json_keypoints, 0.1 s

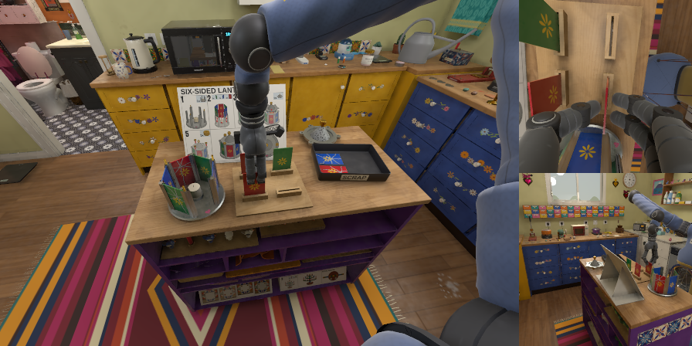R 592 -86 122, 0 0 -100, -100 3 0, 15, tips 0 -19 175, 15 19 177, -15 18 177. Camera 138 -20 554, 72 -13 -68, -18 -98 0
{"arm": {"points": [591.3, -85.7, 241.9, 609.0, -86.6, 122.0, 574.3, -85.6, 121.8], "thumb": [0.0, -18.8, 175.0], "index": [15.2, 18.9, 176.7], "middle": [-15.2, 18.0, 177.1]}}

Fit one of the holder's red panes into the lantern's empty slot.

{"arm": {"points": [590.7, -86.6, 241.3, 610.6, -86.6, 121.4, 571.8, -85.6, 121.2], "thumb": [0.0, -21.7, 177.0], "index": [15.2, 20.0, 178.1], "middle": [-15.2, 20.2, 178.4]}}
